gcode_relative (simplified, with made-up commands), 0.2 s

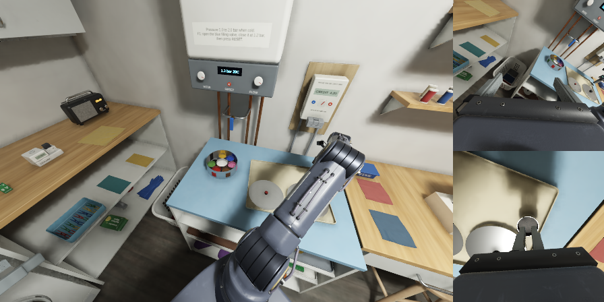R 108 -783 853, 0 0 -100, -49 -87 0, 12. L 395 230 1088, 58 -70 -41, -61 -71 35, 110. Base. Head -41 41. Camera 34 -57 1487, 56 -49 -66, -66 -75 0

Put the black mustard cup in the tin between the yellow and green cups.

T1 G91 G1 X0.3 Y2.1 Z-9.1
